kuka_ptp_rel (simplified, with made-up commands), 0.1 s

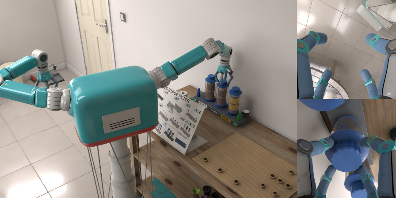R joints 36 117 -85 69 -45 62 91, 176 -790 226, 0 -1 -100, 77 63 0, 57, tips 0 -35 123, 35 0 123, 0 35 123, -36 0 123. L joints 76 79 -53 125 -73 98 -31, 355 294 346, 0 0 -100, -9 -100 0, 80, tips 0 46 123, 47 0 123, 0 -47 123, -46 0 123. Torso joints 581. Base. Camera -1408 338 1259, 80 -30 -52, -38 -92 -5

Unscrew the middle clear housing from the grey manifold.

R: PTP_REL {A1 -1.07, A2 -0.03, A3 0.82, A4 -0.08, A5 0.45, A6 -0.14, A7 11.22}
R: GRIP(57.1)
